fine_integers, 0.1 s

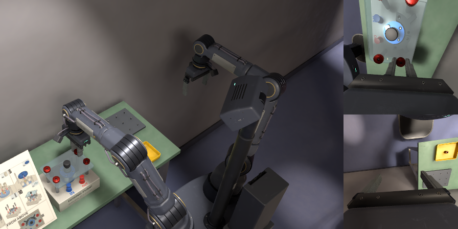R 396 -243 256, 0 0 -100, 0 100 0, 110. L 477 305 144, 0 0 -100, 100 10 -1, 24. Base. Camera -464 889 1479, 46 -54 -71, -67 -73 12
39605,-24299,25642,-26,-31396,11,11000,47651,30505,14353,-21103,-23249,84,2432,0,0,0

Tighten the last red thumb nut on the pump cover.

39611,-24316,25632,-26,-31398,23,11000,47731,30506,14388,-26248,-17301,42,0,-1,-12,-3
